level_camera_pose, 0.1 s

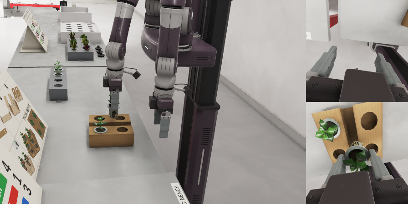R -123 557 1253, -1 100 2, -20 -2 98, 54. L 64 535 1026, 0 100 1, -19 -1 98, 87. Base. Camera 704, 3 39 92, 100 -7 0
R469639563499600502480498598054 L516634507500600501481499598087 B500500500

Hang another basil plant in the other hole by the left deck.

R478642552500600501480499598051
